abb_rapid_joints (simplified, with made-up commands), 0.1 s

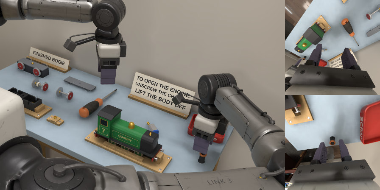R joints 82 51 -86 96 84 -88 135, 551 -298 912, 0 0 -100, 100 0 0, 37. L joints 97 16 -89 89 97 -94 23, 528 4 1032, 0 0 -100, 77 64 0, 58. Torso joints 434. Base. Camera -183 -438 1499, 77 35 -53, 47 -88 10
T_ROB_R: MoveAbsJ [81.7,51.1,-85.8,96.0,84.5,-88.1,134.6], v10, fine, tool0;
T_ROB_R: g_MoveTo 36.5;
T_ROB_L: MoveAbsJ [97.5,15.7,-88.7,89.1,96.9,-93.5,23.4], v10, fine, tool0;
T_ROB_L: g_MoveTo 58.0;
Set_torso [434.5];
Set_base [0.0,0.0,0.0];

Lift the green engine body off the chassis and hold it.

T_ROB_L: MoveAbsJ [95.9,10.5,-88.3,89.2,95.6,-93.0,13.7], v300, fine, tool0;
